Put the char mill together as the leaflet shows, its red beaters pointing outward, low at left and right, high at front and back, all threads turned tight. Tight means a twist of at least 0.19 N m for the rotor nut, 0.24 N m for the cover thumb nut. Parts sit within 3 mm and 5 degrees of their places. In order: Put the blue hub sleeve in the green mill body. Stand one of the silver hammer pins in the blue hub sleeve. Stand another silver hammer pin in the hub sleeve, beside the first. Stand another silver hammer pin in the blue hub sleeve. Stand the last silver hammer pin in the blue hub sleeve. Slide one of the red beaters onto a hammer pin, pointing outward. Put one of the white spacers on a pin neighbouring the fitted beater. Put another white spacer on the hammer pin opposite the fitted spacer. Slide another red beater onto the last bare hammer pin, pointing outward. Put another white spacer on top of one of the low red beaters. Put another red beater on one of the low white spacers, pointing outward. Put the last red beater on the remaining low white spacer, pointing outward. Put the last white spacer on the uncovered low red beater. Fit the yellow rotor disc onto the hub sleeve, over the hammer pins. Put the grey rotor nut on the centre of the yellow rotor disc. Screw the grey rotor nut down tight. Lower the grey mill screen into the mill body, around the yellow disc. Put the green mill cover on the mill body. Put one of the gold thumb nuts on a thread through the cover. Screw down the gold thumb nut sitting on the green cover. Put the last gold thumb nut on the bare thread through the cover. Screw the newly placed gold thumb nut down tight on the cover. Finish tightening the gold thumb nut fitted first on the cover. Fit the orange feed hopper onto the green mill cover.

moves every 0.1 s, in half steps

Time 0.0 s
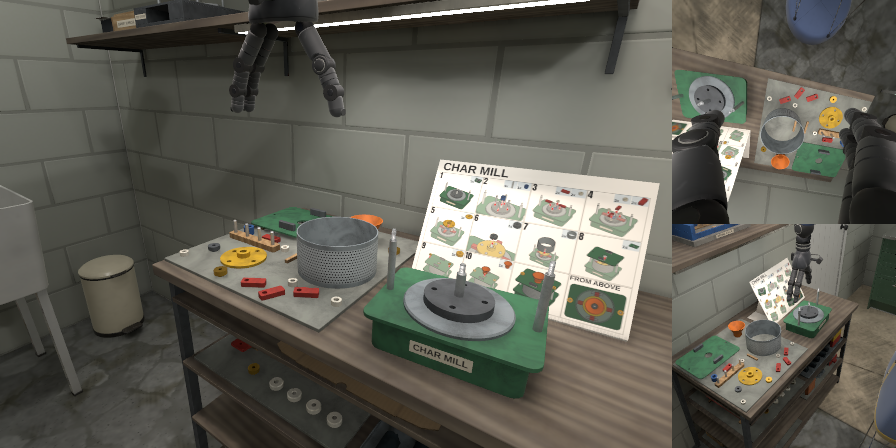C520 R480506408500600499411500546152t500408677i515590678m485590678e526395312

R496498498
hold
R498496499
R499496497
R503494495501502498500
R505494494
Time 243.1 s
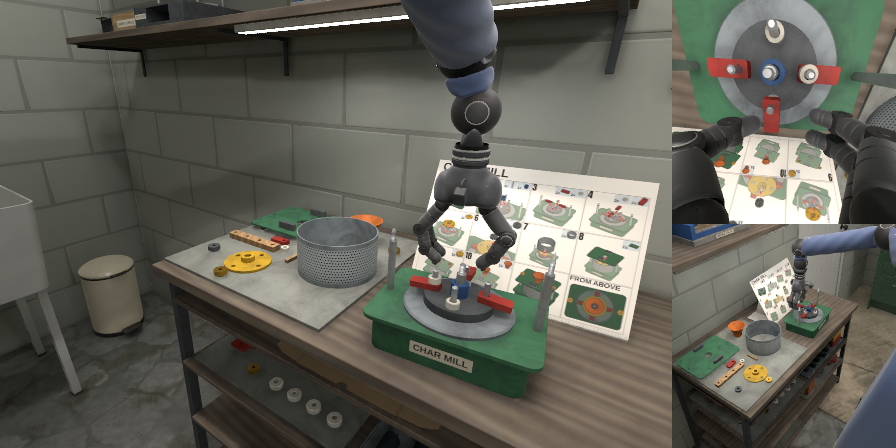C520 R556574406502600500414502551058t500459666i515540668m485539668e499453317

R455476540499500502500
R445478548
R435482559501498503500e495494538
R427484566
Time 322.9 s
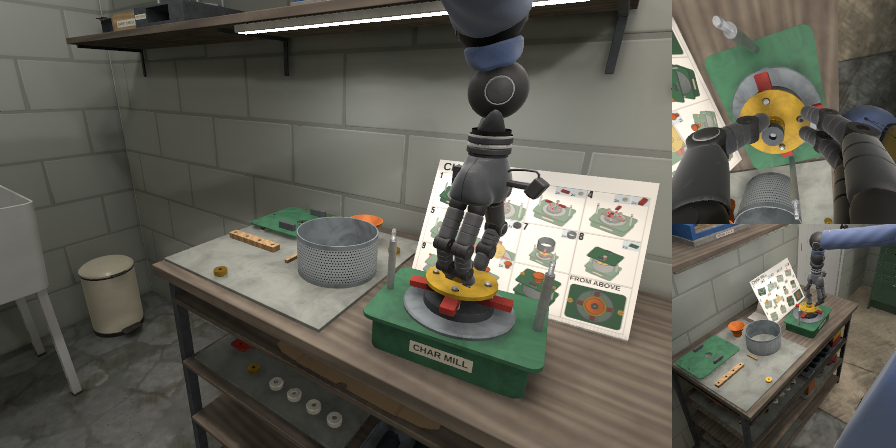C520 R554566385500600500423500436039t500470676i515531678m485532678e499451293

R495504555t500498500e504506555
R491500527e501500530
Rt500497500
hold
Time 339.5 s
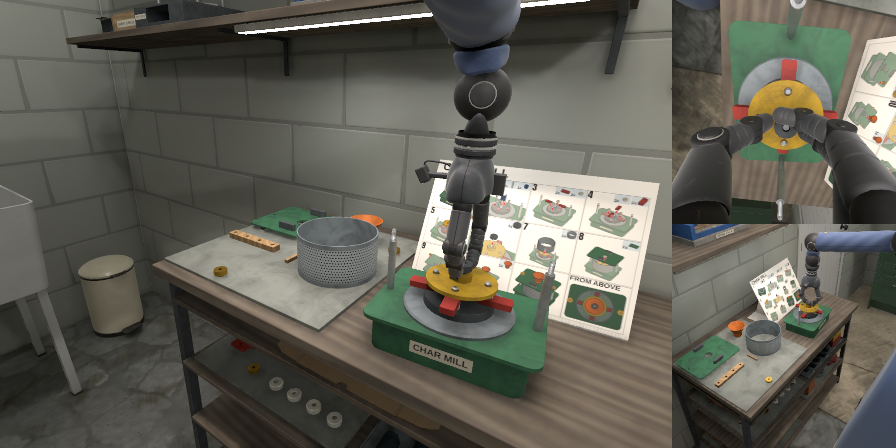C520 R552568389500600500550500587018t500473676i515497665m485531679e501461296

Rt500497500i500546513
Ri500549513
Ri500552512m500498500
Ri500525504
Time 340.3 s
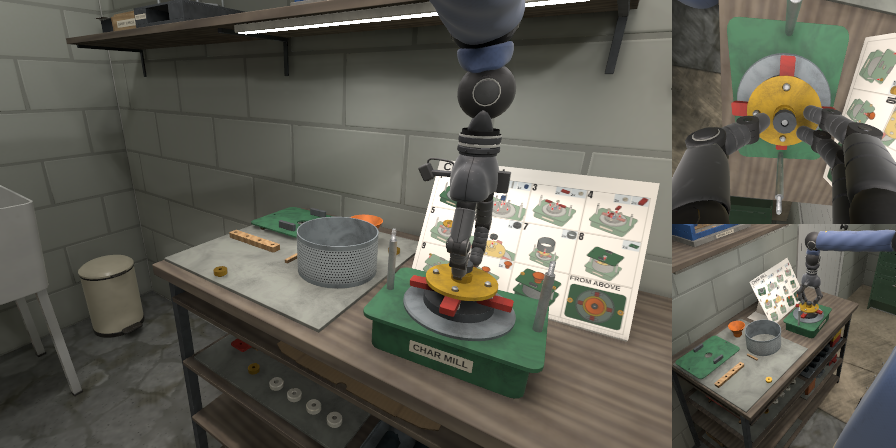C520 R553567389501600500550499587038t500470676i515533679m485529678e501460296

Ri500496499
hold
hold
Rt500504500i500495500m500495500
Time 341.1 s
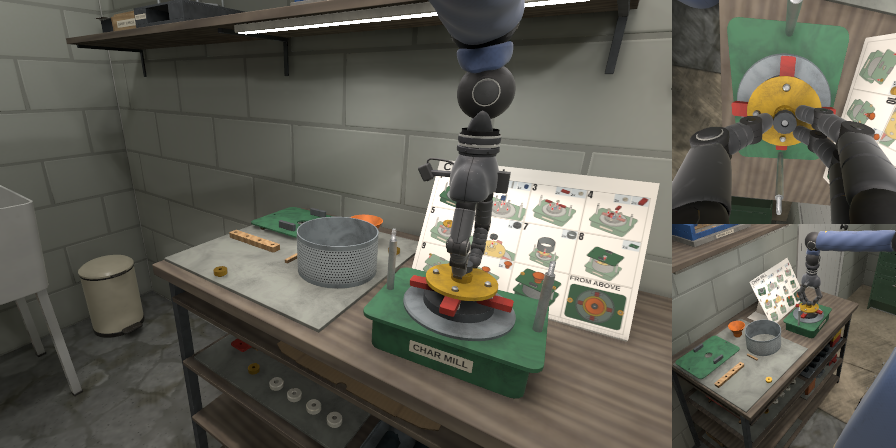C520 R553567389500600500550500587027t500474676i515523678m485523678e501460296

Rt500499500i500495500m500495500
Ri500495500m500500499
Rt500503499i500498499m500497498
Rt500516495i500491497m500489496
Rt500523491i500486494m500482494
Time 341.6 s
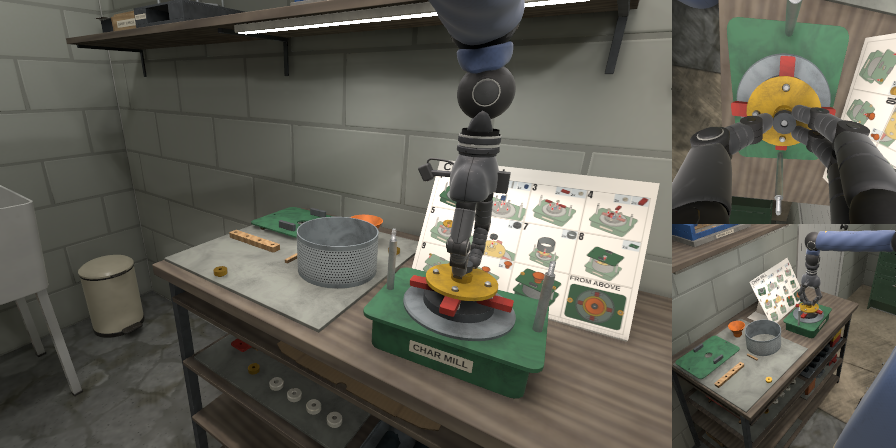C520 R553567390500600500550500587022t500475676i515519678m485521678e501460296

hold
Rt500520492
R497496501500508500500e501498512
R497496501500528500500i500486495e499484515
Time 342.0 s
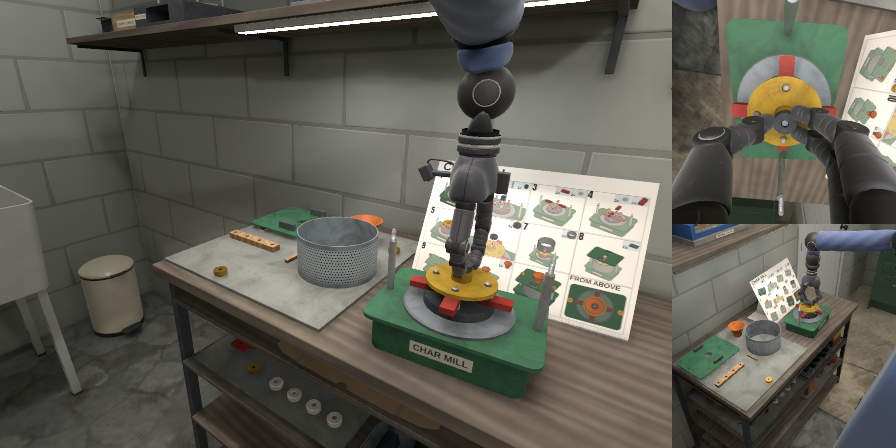C520 R553567389500600500554500584020t500477676i515518677m485520678e501459296

R496496503500544500500e497476514
R497494501500550500500t500521492i500486495m500483494e496470516
R498494499500544500500t500524490i500486494m500480492e496472516
R498494499500524500500t500527488i500485494m500477491
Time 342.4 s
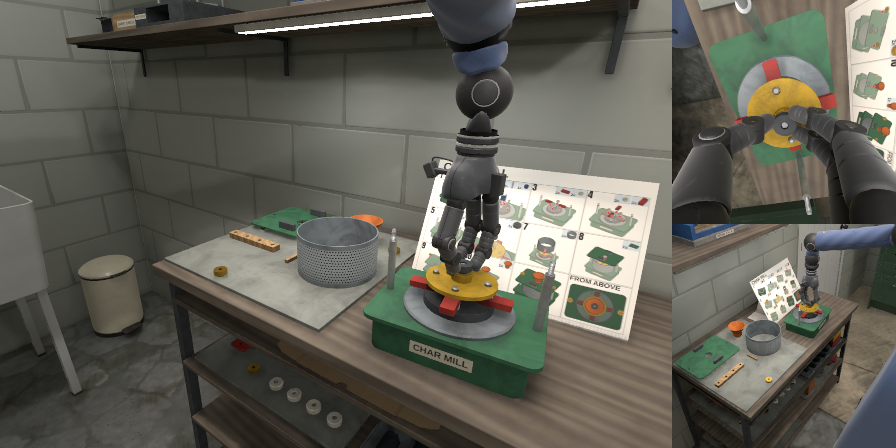C520 R553567390500600500578500563019t500477676i515515676m485521678e500453299

R499494497t500528487i500485493m500475490
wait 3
Rt500518493i500489495m500486495
Rt500502501i500512504m500501501
Rt500460506i500549506m500546504
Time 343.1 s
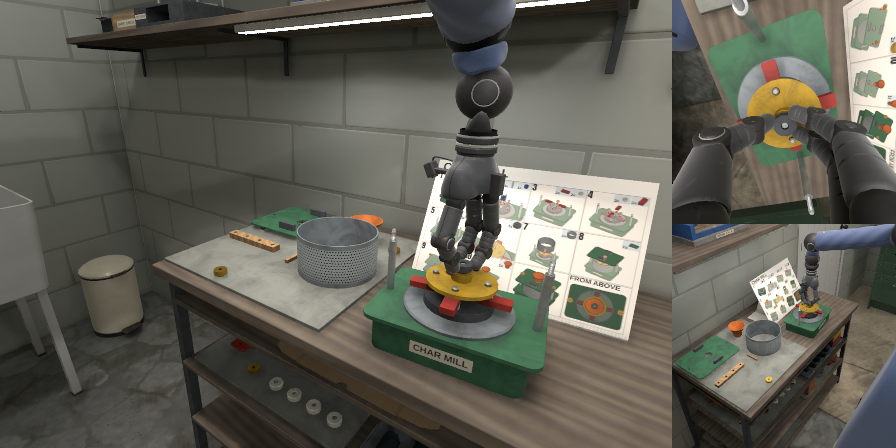C520 R552567390500600500578500562020t500477676i515516677m485522679e500452298

Rt500418490i500590491m500573495
Rt500415482i500589480m500578486
Rt500447480m500550483
Rt500476485i500525485m500525487
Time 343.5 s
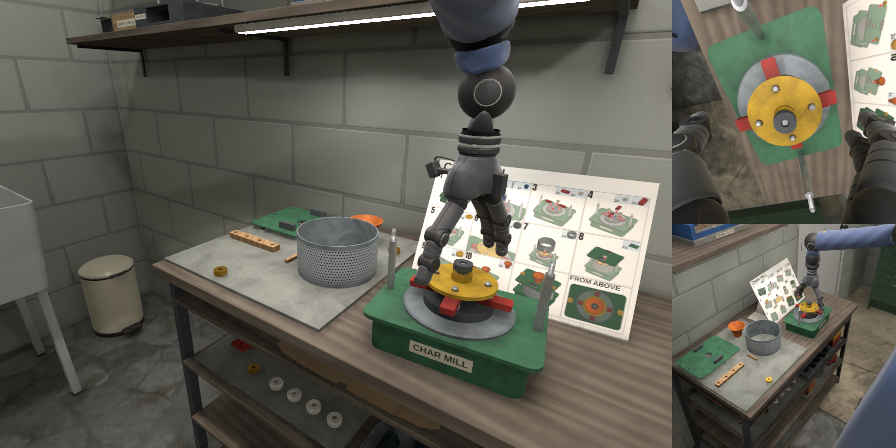C520 R553567389500600500579500562152t500391665i515611666m485602671e500452298

Rt500490493m500517489
hold
Rt500497497m500507495
Rt500497497
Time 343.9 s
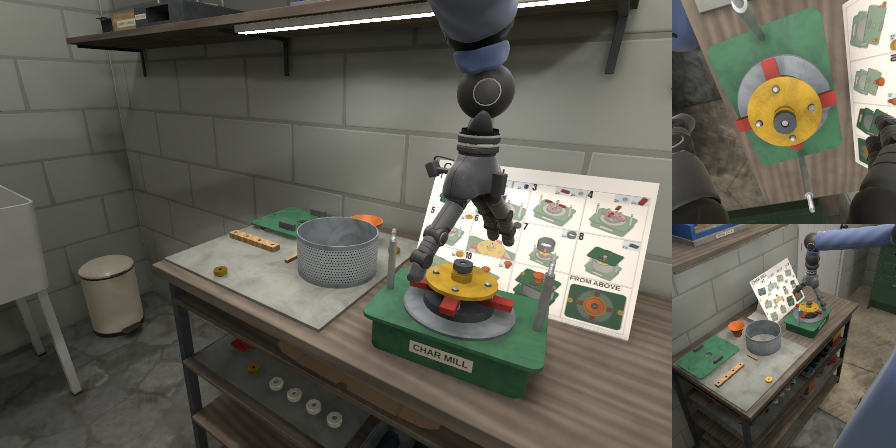C520 R553567390500600500579500562152t500382658i515618660m485618661e500452298

R494496504t500499498
R488494510t500500499
R482494518
R475494528500498500500
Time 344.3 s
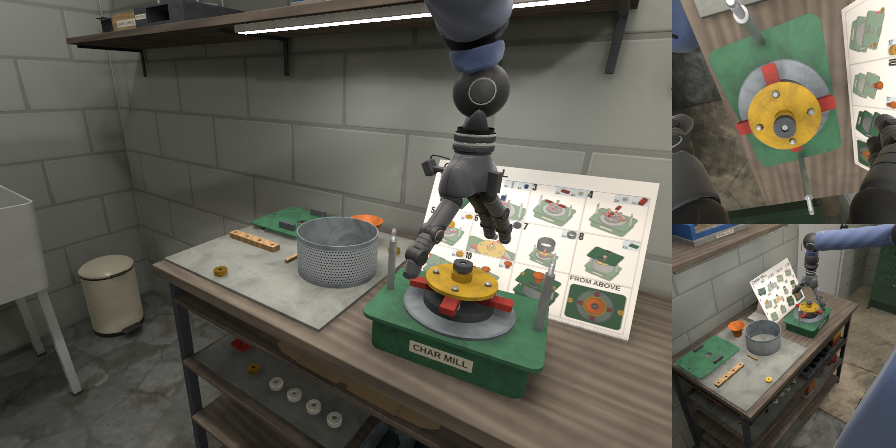C520 R551566392500600500579500562152t500381656i515618660m485618660e500452299

R468496538500496500500
R460498549500496500500e500500536
R454500557500496500500e500500545
R446500567500494500500e500506549
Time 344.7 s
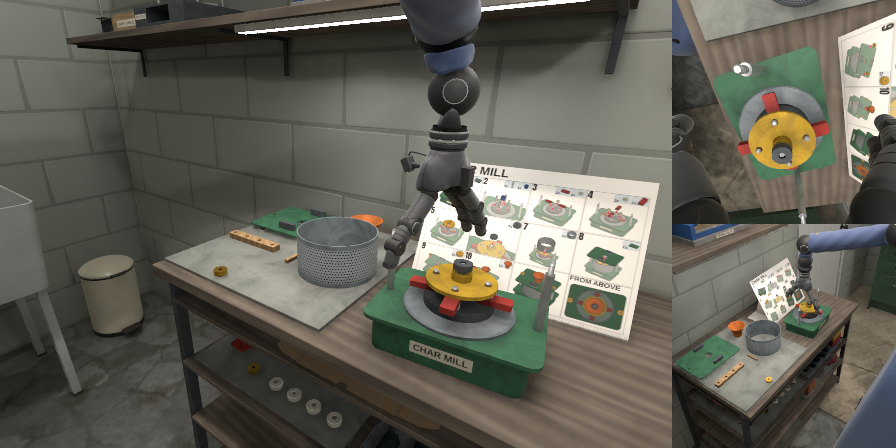C520 R543567402500600500577500564152t500381656i515618660m485619660e500451306

R438504574500494500500e499508555
R434508579500494500500e497506564
R433508581500494500500
R432506582502494501500
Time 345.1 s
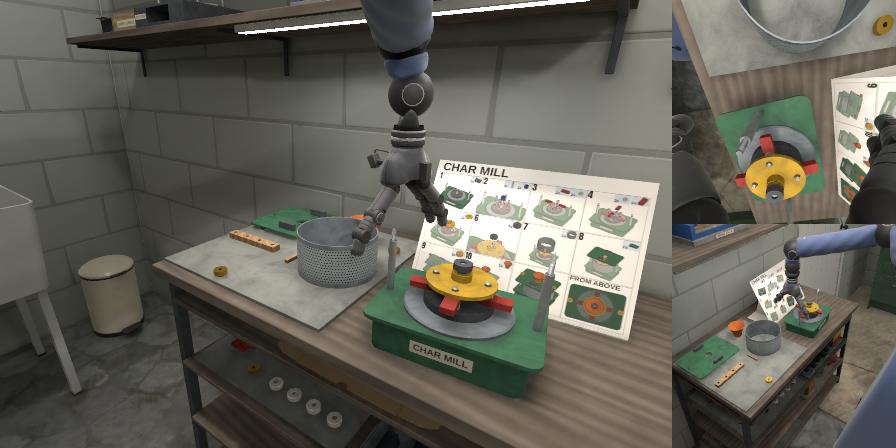C520 R530569418500600499574500567152t500381656i515618660m485619660e499452319

R432506582502494501500
R435508581500492500500e489508571
R436510580500492500500e487508576
R438512576500494500500e487512567
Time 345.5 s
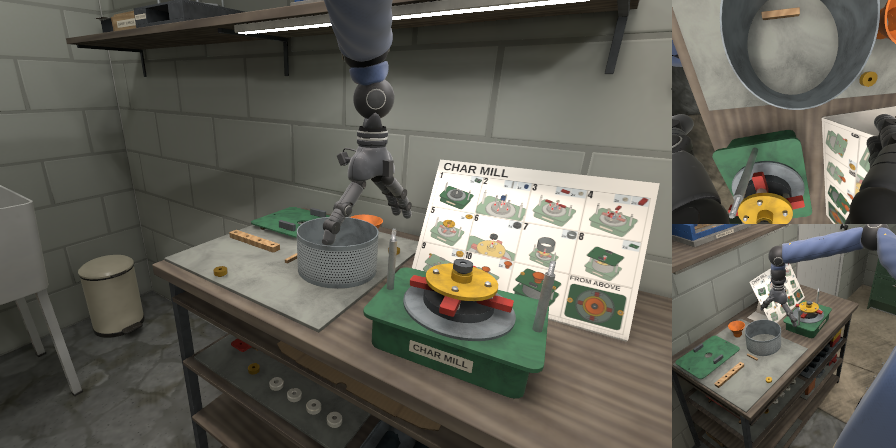C520 R516571436500600499570500571152t500381656i515618660m485619660e497453334

R441514569502496501500e488516561
R451514558503496499500
R460512549501496498500
R466512541500496500500
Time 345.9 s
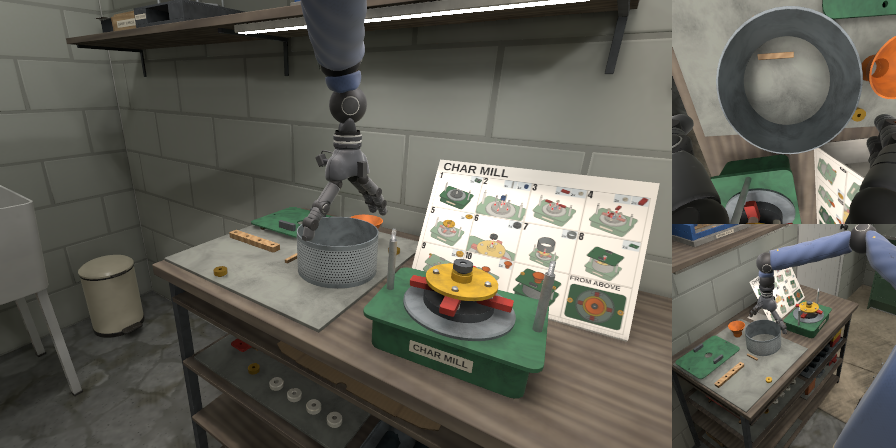C520 R506575449500600500568500573152t500381656i515618660m485619660e494456346

R473512531
R480510521
R487506512
R493502505500498500500
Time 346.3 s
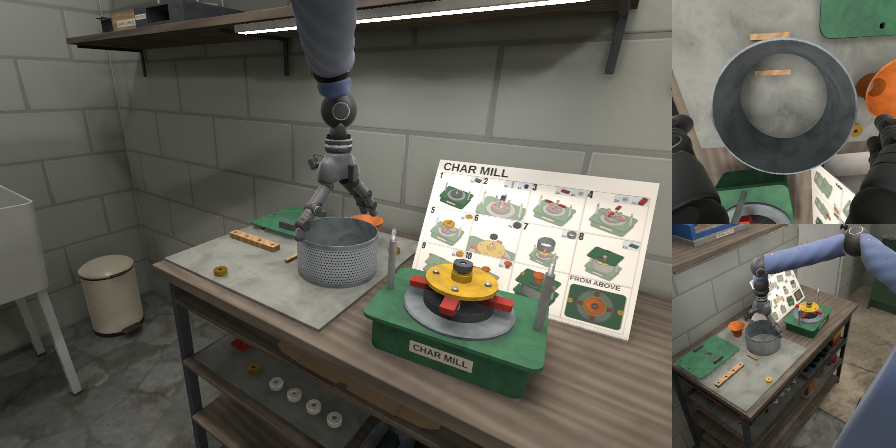C520 R502578454500600500567500574152t500381656i515618660m485619660e492458351

hold
hold
hold
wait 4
R496510498
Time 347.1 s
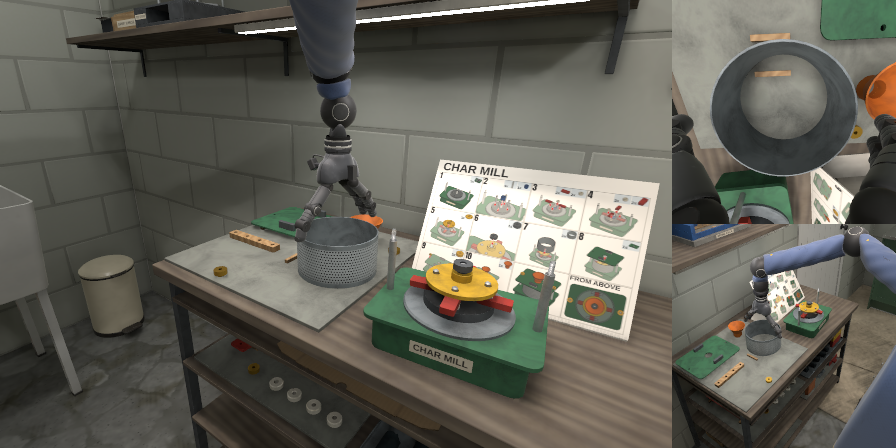C520 R501578455500600500566500575152t500381656i515618660m485619660e492458352

R496522498
R498524499
R497516501e499512506
R496506500e499502502
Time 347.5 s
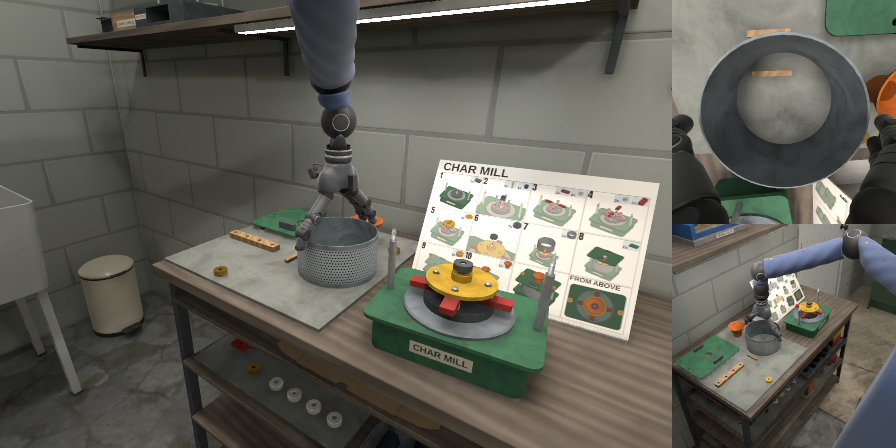C520 R501583455500600500566500575152t500381656i515618660m485619660e492461352

hold
hold
hold
Rt500504504i500495503m500495503
Rt500505505i500494503m500494503
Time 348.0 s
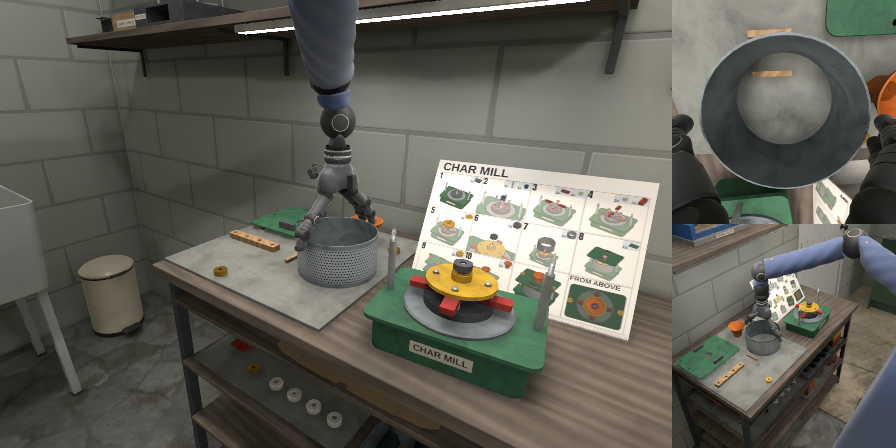C520 R501583454500600500566500575152t500382657i515617661m485618661e492460352

R497498501i500494503
Rt500505505i500495503m500495503
Rt500505505i500495504m500495504
Rt500506505i500495504
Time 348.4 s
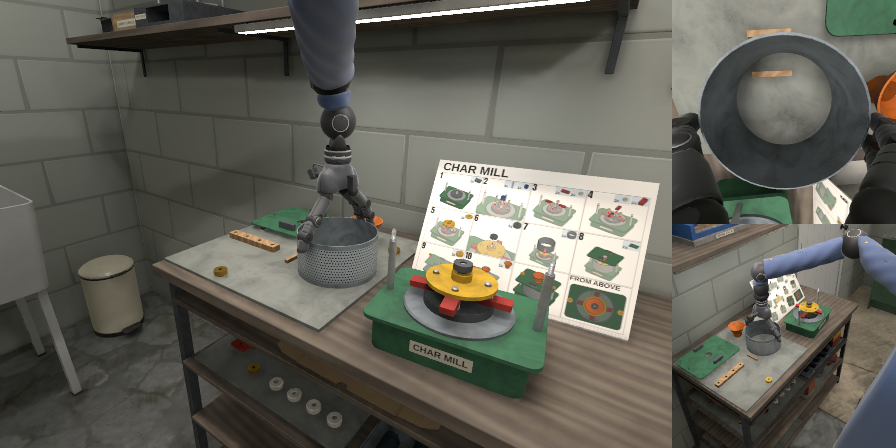C520 R501583454500600500566500575152t500388664i515610665m485611665e492461352

Rt500508506i500495504m500494505
Rt500504502i500499500m500498501
Rt500509505i500494503m500493503
Rt500515508i500488506m500488506
Rt500521510i500484508m500483508
R497494501
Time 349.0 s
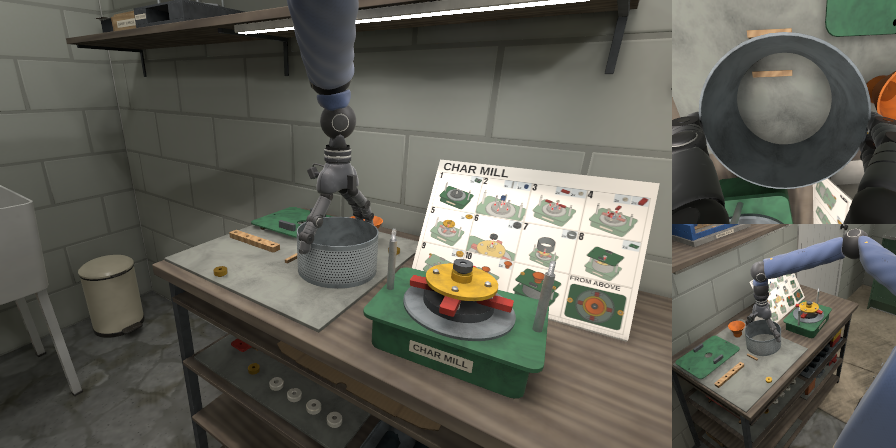C520 R501583454500600499566500575152t500394667i515607667m485607667e492460353

R497490501
R498480499t500519509
R498470499t500518509
R501460494
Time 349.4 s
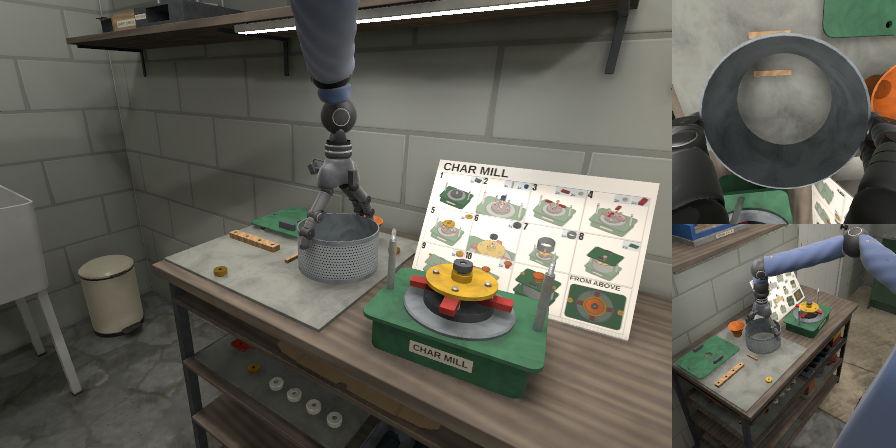C520 R502579454500600500566500575152t500394667i515607667m485607667e492459352

R502452487
R506444483
R511438479500498500500e498454481
R512436475e494436481
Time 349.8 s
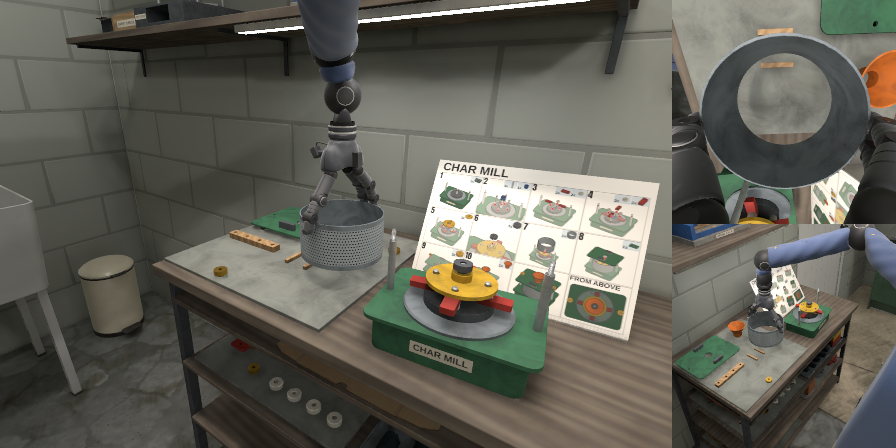C520 R504568450500600500566500575152t500394667i515607667m485607667e493452347

R512430472500498500500e495444478
R512428470500496500500e498458472
R516428468e498460468
R516426468500498500500i500484508e490444475
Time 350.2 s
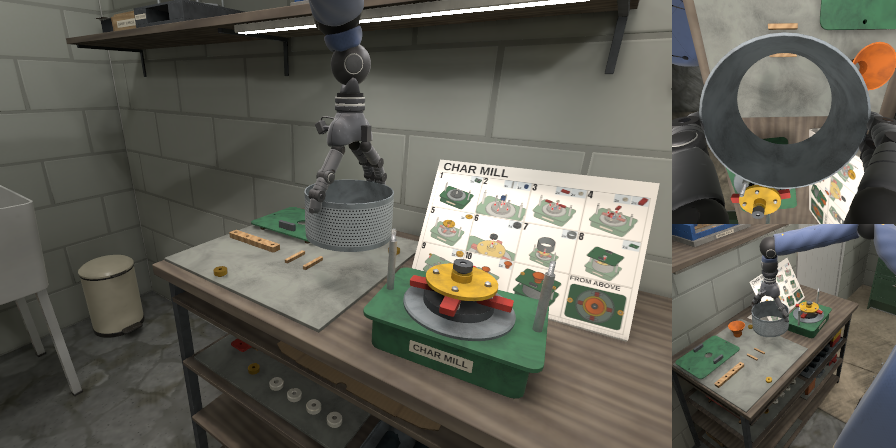C520 R508554443500600501564499577152t500394667i515607667m485607667e492440339

R517422466e487436478
R518420464498498499500e489448472
R517422462497496501500e493462470
R521430459499496502500e495470464
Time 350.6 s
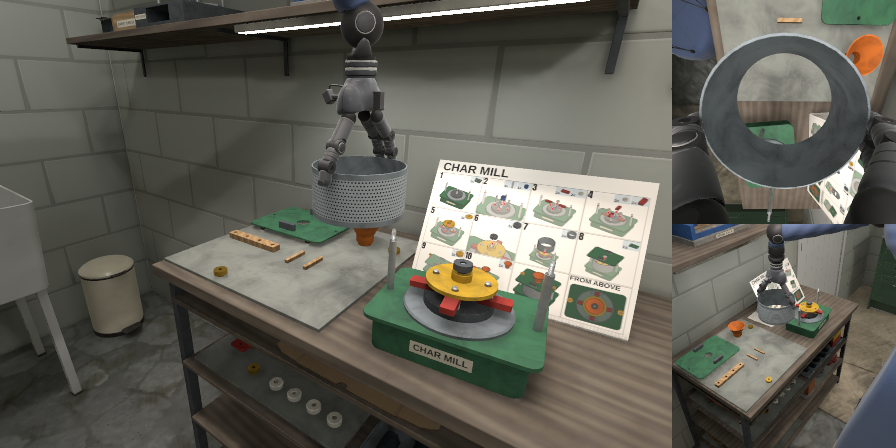C520 R512538435500600500562500578152t500394667i515607667m485607667e490427332

R525438454500496500500e496472462
R529452447498496499500e499480462
R530462444498496499500e494474463
R537474438498496499500e489466463
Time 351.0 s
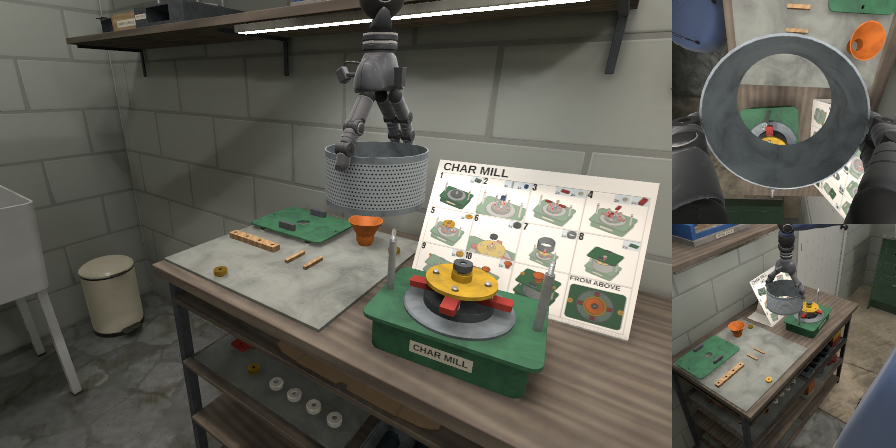C520 R520530423500600500560499580152t500394667i515607667m485607667e489421321

R544480435500494500500e496480462
R552488432500494500500t500517509m500484508e504498457
R558496428498494499500e506508461
R560500429498494499500e506510465
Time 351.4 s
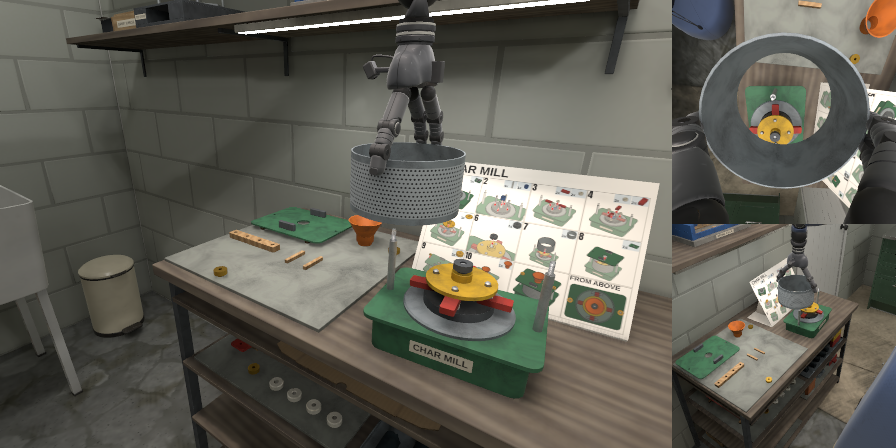C520 R532529408500600500556500583152t500393667i515606668m485606668e489418311

R560500434498494499500e506510470
R558504442498496499500e510522476
R552510450498496499500
R546520458501496498500
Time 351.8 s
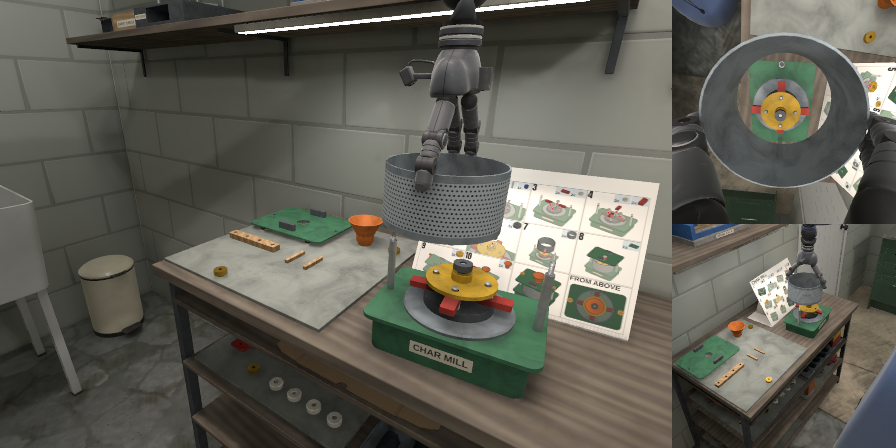C520 R545532396499600500552500585152t500393667i515606668m485606668e491421304

R538524465501496498500
R529528472
R521528479
R512530486498498499500
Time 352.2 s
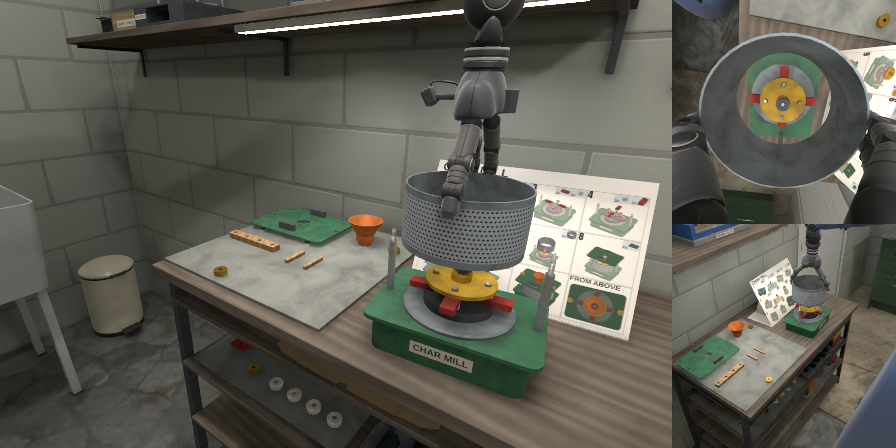C520 R552539390500600500551500586152t500393667i515606668m485606668e493426301

R506526492
R502518496
R498508499
R496500500501500498500
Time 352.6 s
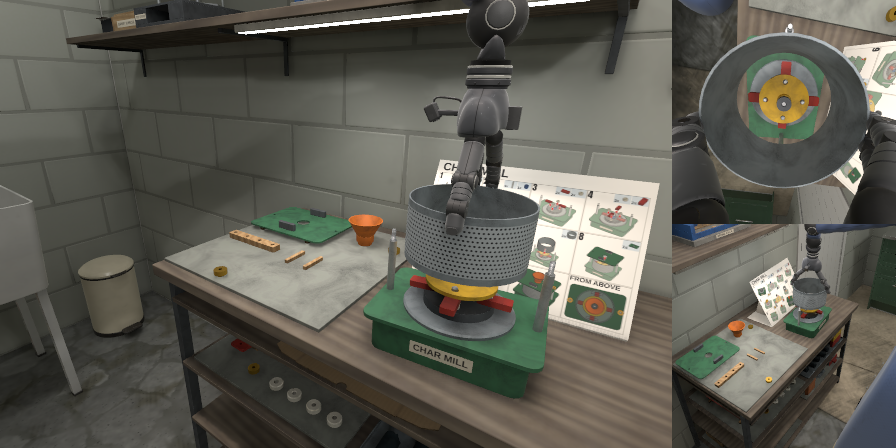C520 R553544390500600500550500587152t500393667i515606668m485606668e494429301

hold
hold
hold
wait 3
R499500497
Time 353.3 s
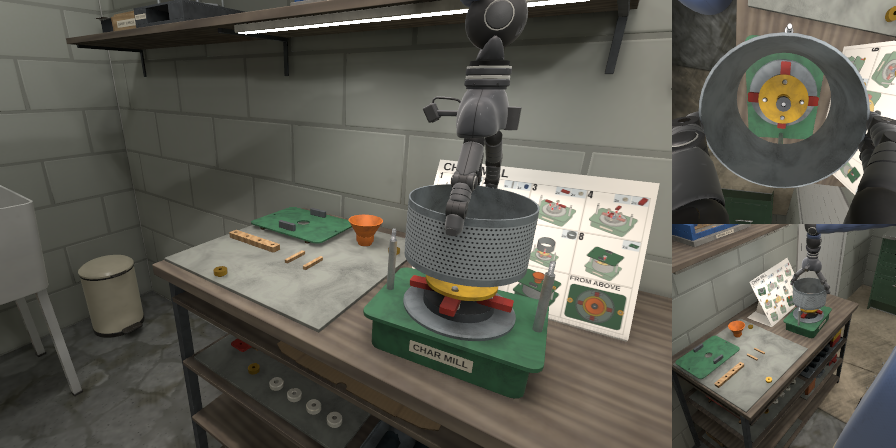C520 R553544390500600500550500587152t500393667i515606668m485606668e494429300

R500506496
Re504508511
R496498500
R495498502500500500500
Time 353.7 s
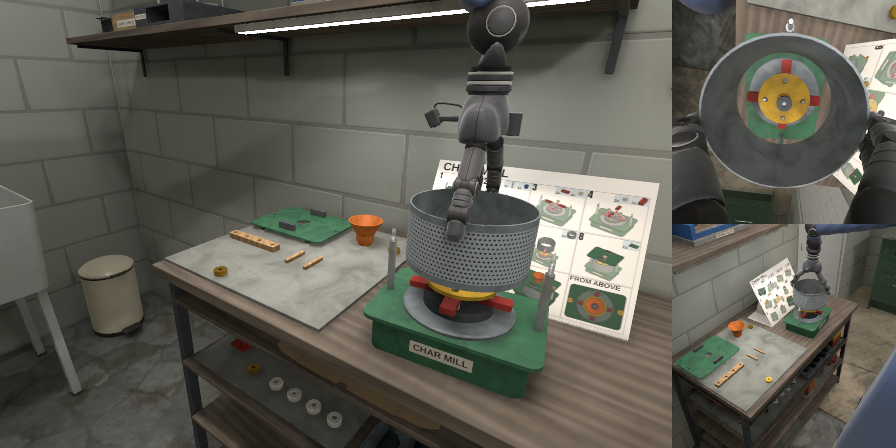C520 R553546389500600500550500587152t500393667i515606668m485606668e494430301

R496506500
R498520499
R498536499
R497546501
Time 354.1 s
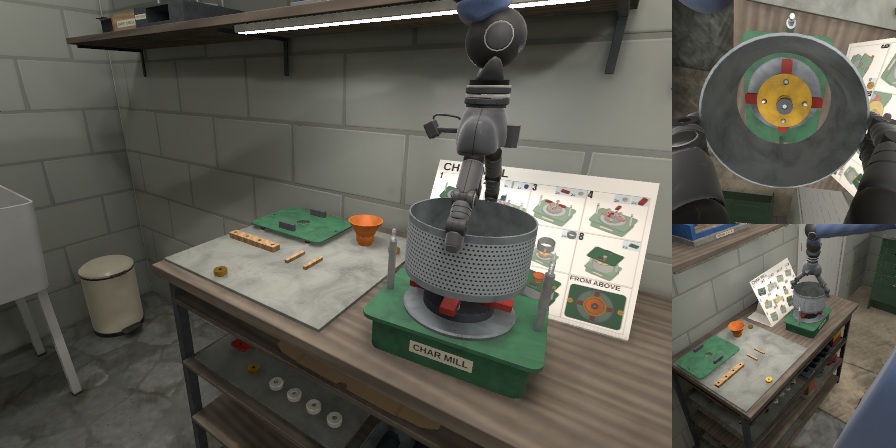C520 R553551389500600500550500587152t500393667i515606668m485606668e495433301

R496550500e516554504
R496546500
R496540498
R496526500
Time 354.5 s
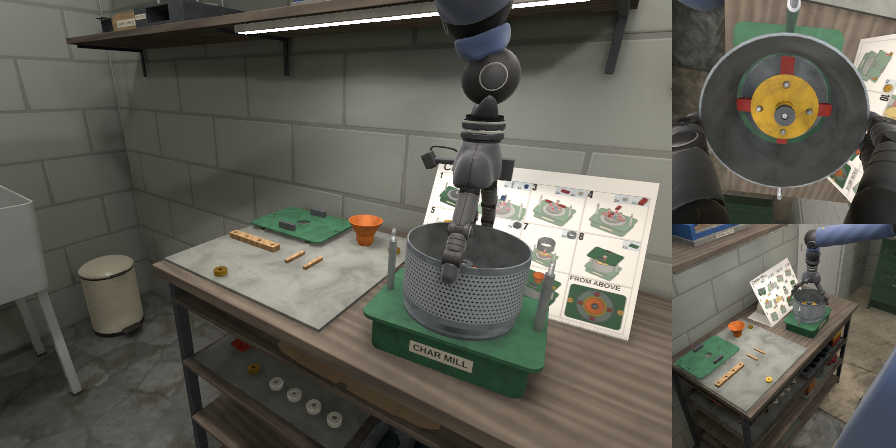C520 R554563389500600500550500587152t500393667i515606668m485606668e497441301

R495516502
R495508502
R497504501
R498502499
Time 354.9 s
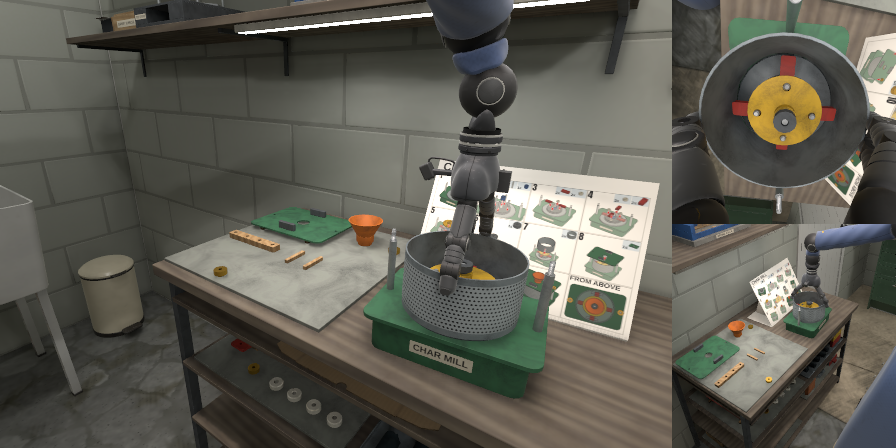C520 R553567389500600500550500587152t500393667i515606668m485606668e498444301

R498502499
R496498500
hold
R497496501
hold
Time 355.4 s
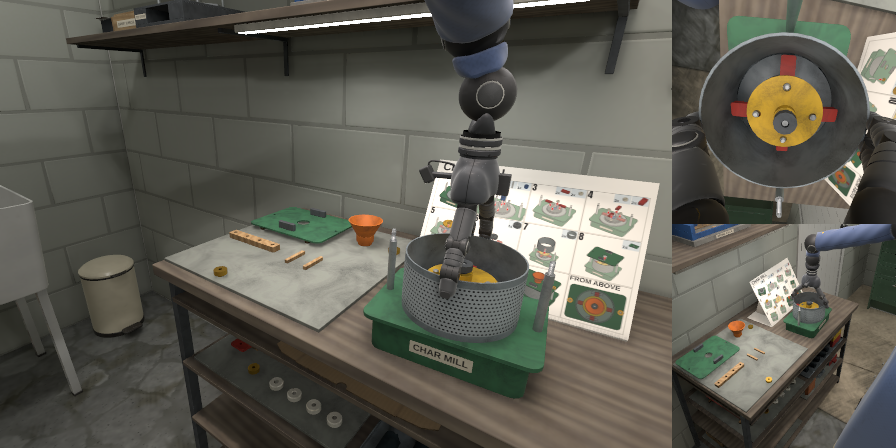C520 R553568389500600500550500587152t500393667i515606668m485606668e498444301

R497498501t500513507i500489506m500489506
Rt500504502i500496502m500496502
Rt500499499i500501499m500501499
Rt500498498i500502498m500502498
Rt500497498i500503497m500503497
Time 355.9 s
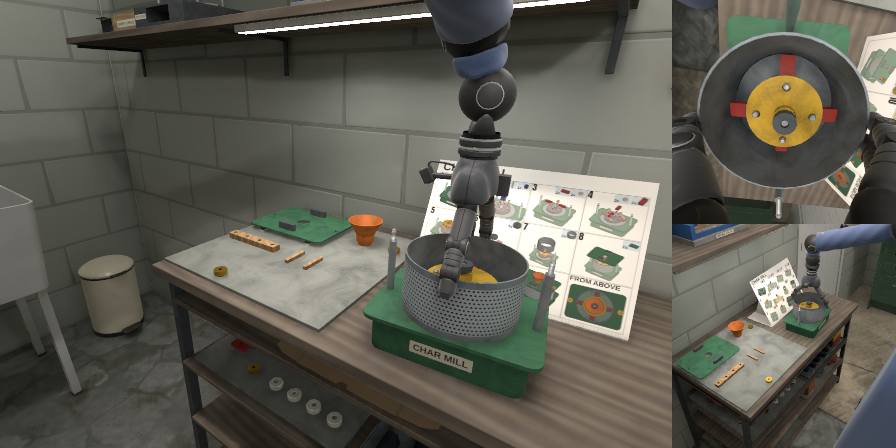C520 R553568389500600500550500587152t500390665i515608666m485608666e498444301

Rt500497497i500504497m500504497
Rt500493493i500507496m500507496
Rt500495496i500505498m500504498
Rt500497498
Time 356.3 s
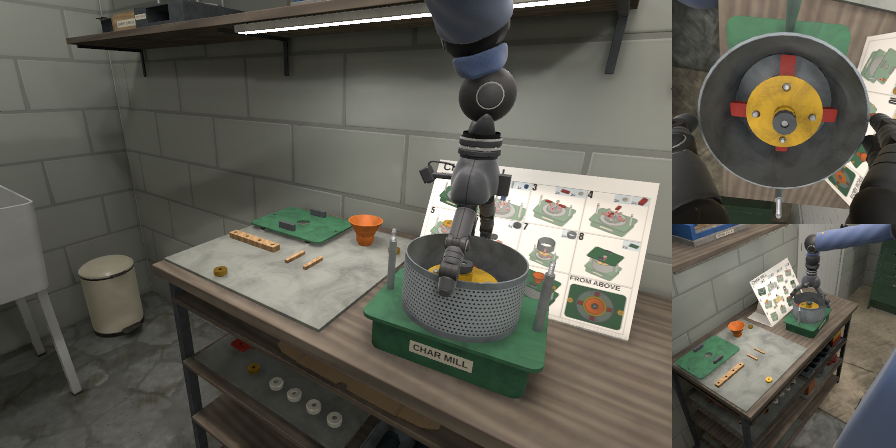C520 R553568389500600500550500587152t500384660i515615663m485614662e498444301

Rm500501500
Rt500501500
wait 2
R496492500
R495488502
R492480507
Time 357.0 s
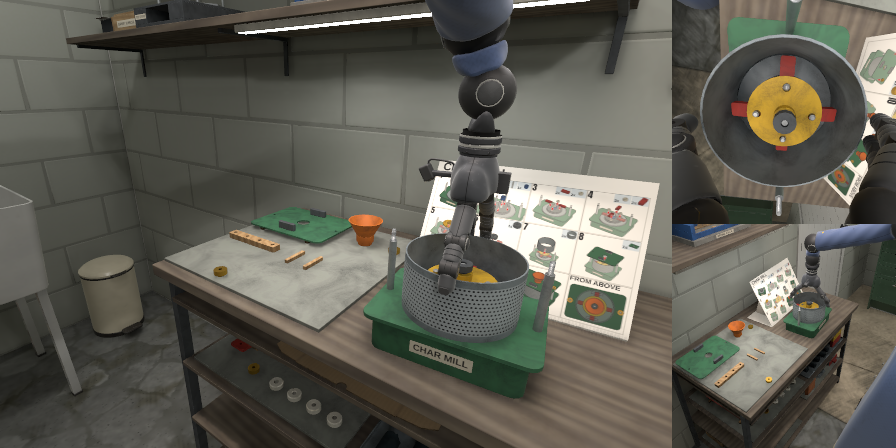C520 R553567389500600500550500587152t500385660i515615663m485615662e498444301

R489474513
R485472521
R480476530e498490530
R474478543500502500500e498492535
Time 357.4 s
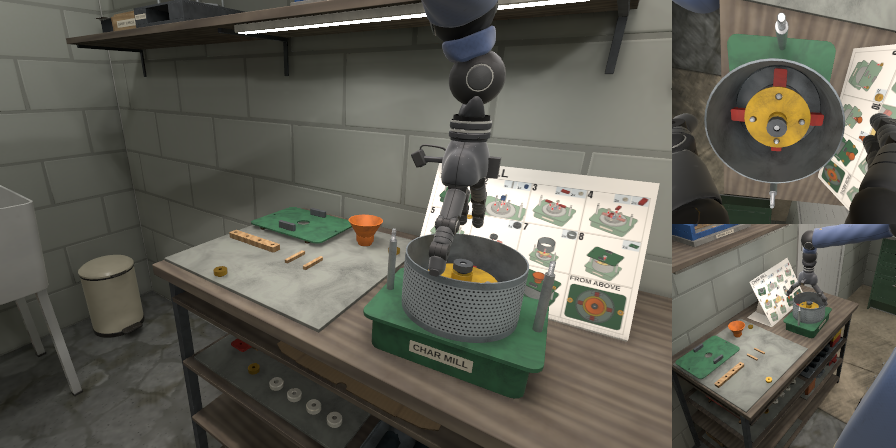C520 R550562395500600500550500586152t500385660i515615663m485615662e497441304

R466480555e499498542
R458488566e498500553
R453494577500502500500e498504562
R447504588e498512571
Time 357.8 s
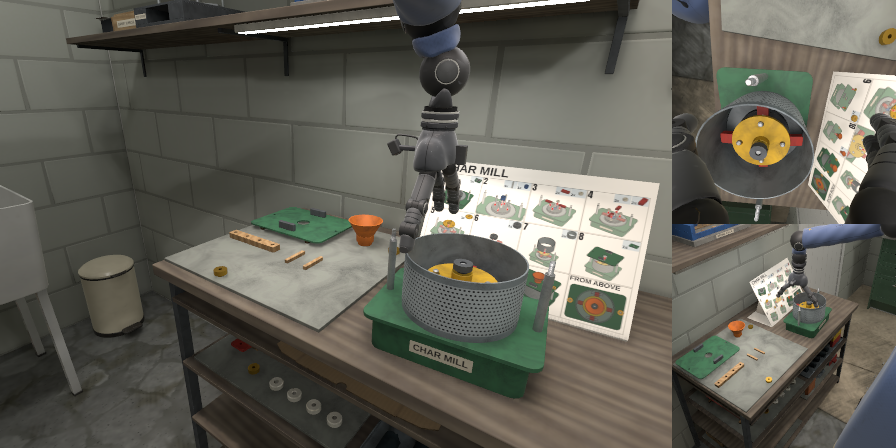C520 R541560410500600500552500586152t500385660i515615663m485615662e497439314

R446514591e497518579
R445518593500502500500e494522580
R446520591e493524577
R449518584e491522572
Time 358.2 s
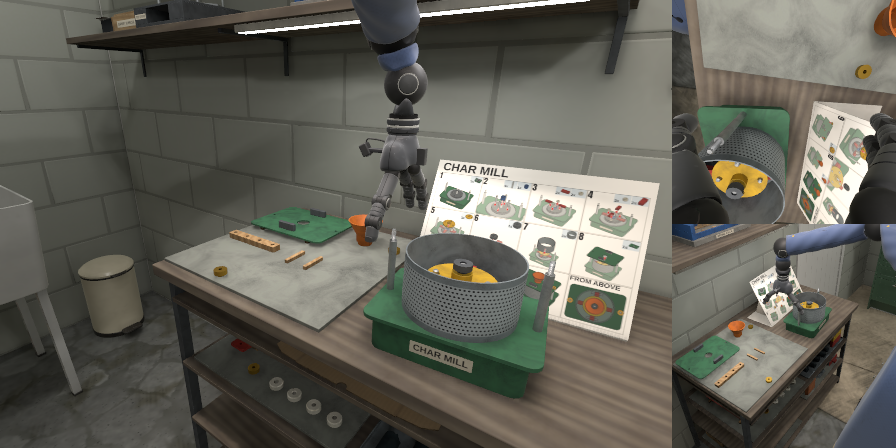C520 R530565430500600499553501585152t500385660i515615663m485615662e495442331

R452518579e489522571
R454516575503502499500e488524568
R455514572e488524565
R458516566e486524564
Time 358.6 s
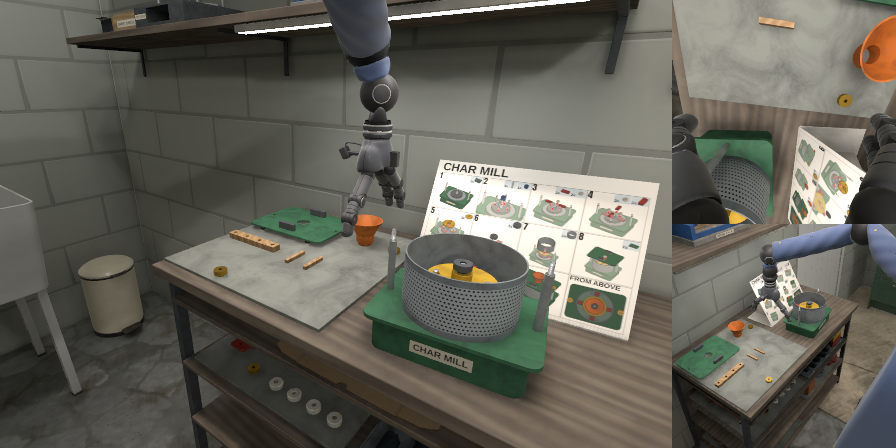C520 R520569446500600500553500585152t500385660i515615663m485615662e492446345

R462514564500502500500
R463514562
R463514562
R461514561
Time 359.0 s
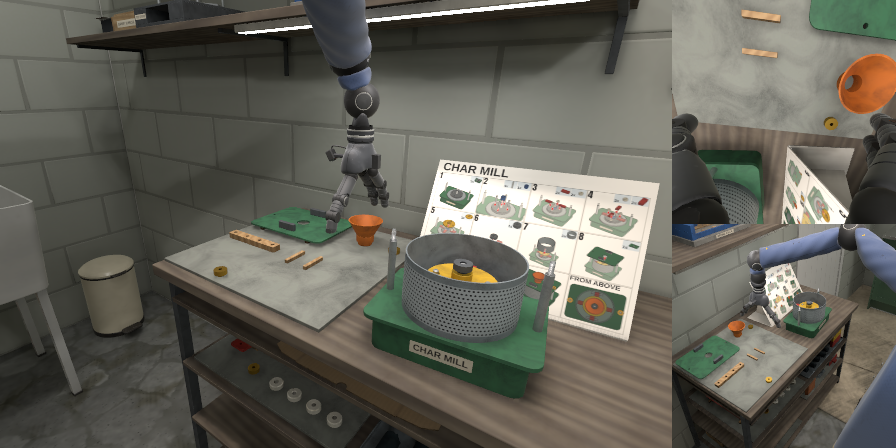C520 R513573460500600499554501584152t500385660i515615663m485615662e488450358

R462514564501502498500e476522562
R458516566e471522566
R455516572e467526571
R453518577e463530575
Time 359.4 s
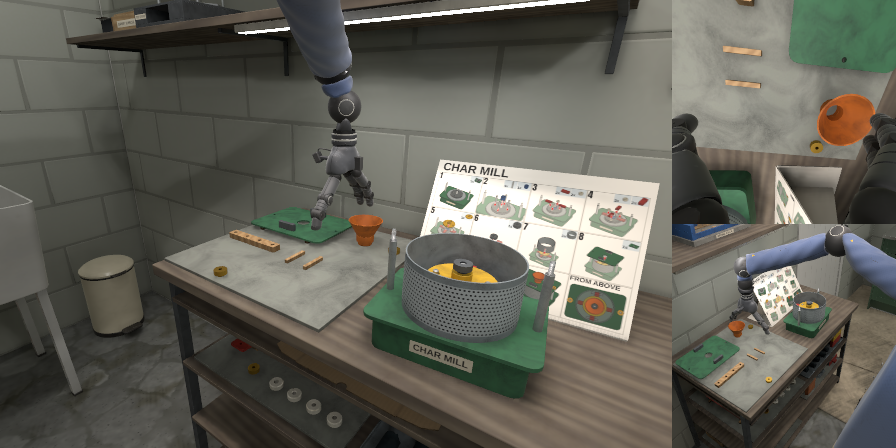C520 R504577475500600499555501584152t500385660i515615663m485615662e482454372

R451520581503502499500e457532581
R447522588
R445522593501502498500
R440524598
